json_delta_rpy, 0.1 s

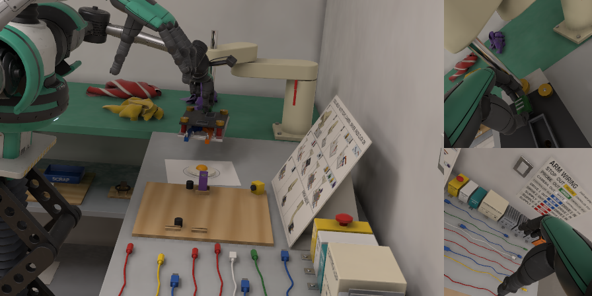R 393 -472 456, 0 0 -100, 100 0 0, 96, tips 15 -12 123, 21 106 124, 4 106 125, -13 107 122, -28 104 102. L 419 548 136, 10 9 -99, -2 -100 -9, 25, tips 15 -27 124, 24 -66 125, 7 -67 125, -10 -43 56, -22 -42 51. Base. Camera 566 -1638 713, -4 95 -31, 99 7 8

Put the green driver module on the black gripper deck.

{"left": {"position": {"x": -1.3, "y": -1.5, "z": -0.1}, "rotation": {"roll": -0.1, "pitch": 0.0, "yaw": -0.1}, "grip": 0.11}}
